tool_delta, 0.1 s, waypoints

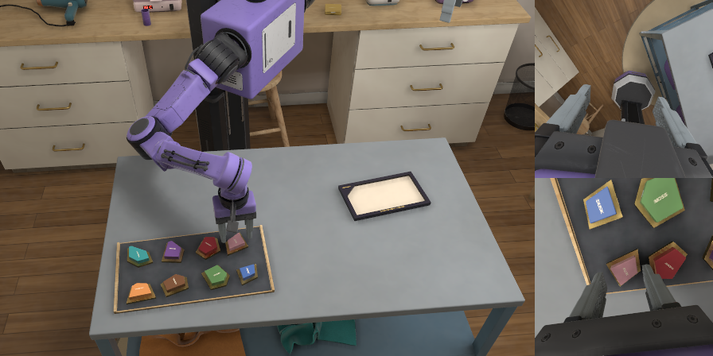R -76 1023 813, 0 100 0, -98 0 -20, 53. L 523 738 1396, 0 100 0, -51 0 -86, 94. Base. Camera 1078, 0 71 70, 100 0 0

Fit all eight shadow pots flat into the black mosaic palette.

R499501504500500500500 L501498500500500500500 B500500500
